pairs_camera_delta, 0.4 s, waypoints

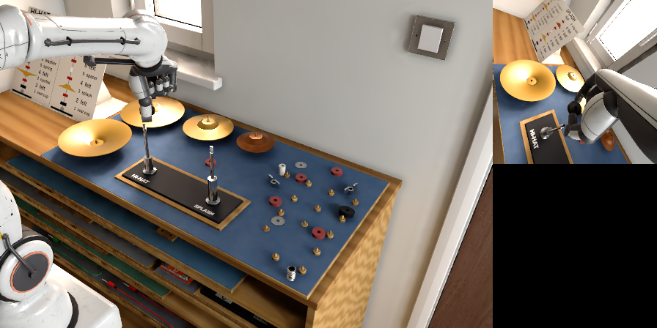R -248 -129 1175, -2 79 61, -11 -61 79, 18, tips 24 39 154, 25 92 156, 9 64 89, -14 60 80, -31 59 73. Base. Camera 752, 2 -82 -58

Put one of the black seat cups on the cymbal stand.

position x=-2 y=+26 z=-37 rotation rx=-0.9 ry=+5.4 rz=+3.4 grip=-16 thumb thumb_x=+0 thumb_y=+5 thumb_z=-2 index index_x=+1 index_y=-5 index_z=-2 middle middle_x=+0 middle_y=-1 middle_z=+0 ring ring_x=+0 ring_y=+0 ring_z=+0 little little_x=+1 little_y=+0 little_z=+1
